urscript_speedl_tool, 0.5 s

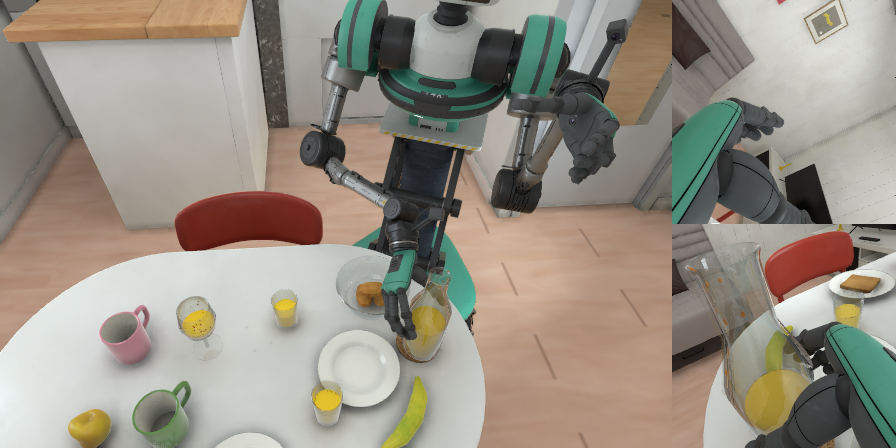R 180 733 482, 52 66 -54, -67 -7 -74, 95, tips 19 -8 124, 21 103 125, 4 101 126, -13 98 122, -28 96 107. L 275 295 477, -89 -15 -43, -43 -5 90, 96, tips 15 12 123, 21 -106 124, 4 -106 125, -13 -107 122, -28 -104 102. Camera 1546, 0 70 71, 100 0 0

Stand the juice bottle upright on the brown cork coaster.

speedl(in_tool([0.006, 0.001, -0.109, 0.00, 0.00, 0.00]), a=5) # right
rq_move(0) # right
set_thumb([-0.002, -0.002, 0.000]) # right
set_index([0.000, 0.000, 0.000]) # right
set_middle([0.000, 0.000, 0.000]) # right
set_ring([0.000, 0.007, 0.000]) # right
set_little([0.000, 0.005, -0.003]) # right
speedl(in_tool([0.000, 0.000, 0.000, 0.00, 0.00, 0.00]), a=5) # left
rq_move(0) # left
set_thumb([0.000, 0.000, 0.000]) # left
set_index([0.000, 0.000, 0.000]) # left
set_middle([0.000, 0.000, 0.000]) # left
set_ring([0.000, 0.000, 0.000]) # left
set_little([0.000, 0.000, 0.000]) # left
